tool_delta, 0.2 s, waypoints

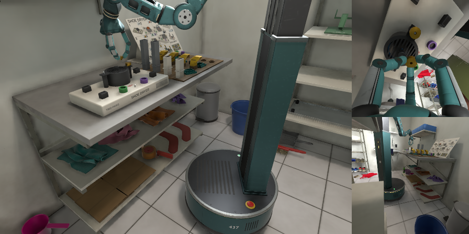R -250 230 927, 11 99 -6, 81 -13 -57, 20, tips 0 -18 151, 18 11 152, -14 8 151. Base. Camera 1199, -1 50 86, 100 2 0

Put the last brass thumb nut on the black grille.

R439486496501502478485t501512495i480488488m517496492
